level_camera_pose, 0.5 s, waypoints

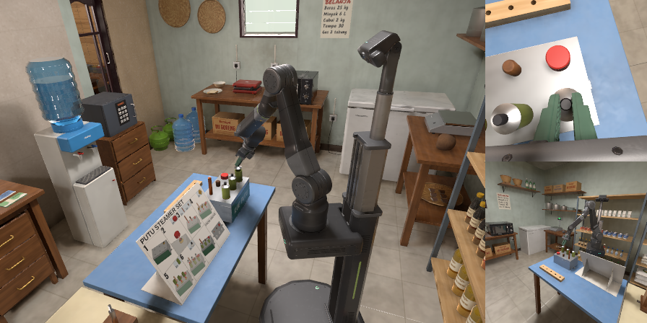R -51 770 1435, -44 87 25, 49 0 87, 12. Base. Camera 998, -2 47 88, 100 4 0
R487693609456587525549500587012 B500500500

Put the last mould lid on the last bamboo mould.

R487697609456587525549500587000
